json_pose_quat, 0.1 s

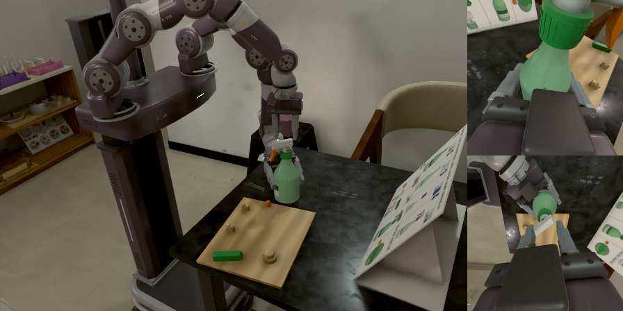R 448 82 978, -1 -1 -100, 95 31 -1, 44. L 453 74 815, 63 -68 -37, -73 -68 1, 82. Base. Camera 909 -806 1488, -52 70 -49, 83 55 -10
{"right": {"position": [0.448, 0.082, 0.978], "rotation": [0.000, 0.586, 0.810, -0.006], "gripper": 0.044}, "left": {"position": [0.453, 0.074, 0.815], "rotation": [0.229, 0.760, -0.327, 0.512], "gripper": 0.082}, "base": [0.000, 0.000, 0.000]}

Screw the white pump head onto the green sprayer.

{"right": {"position": [0.449, 0.082, 0.978], "rotation": [0.000, 0.385, 0.923, -0.002]}, "left": {"gripper": 0.072}}
